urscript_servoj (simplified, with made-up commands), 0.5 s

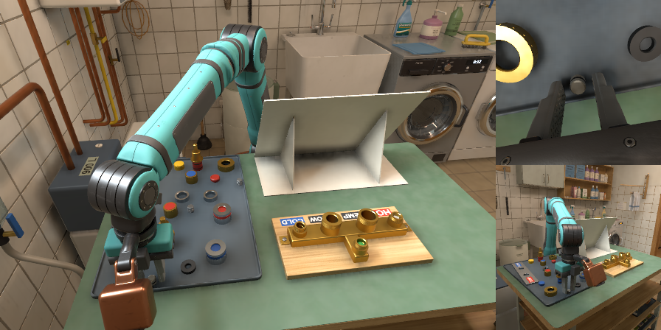R joints 26 24 79 0 77 -27, 806 -370 857, 0 0 -100, -1 100 0, 30. Base. Camera 1201 -222 1392, -81 10 -58, 12 99 0
servoj([0.4603, 0.4202, 1.3770, -0.0021, 1.3391, -0.4723])
rq_move(185)
set_base([0.000, 0.000, 0.0000])

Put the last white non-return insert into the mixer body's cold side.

servoj([0.4609, 0.4224, 1.3756, -0.0011, 1.3411, -0.4732])
rq_move(229)
set_base([0.000, 0.000, -0.0001])
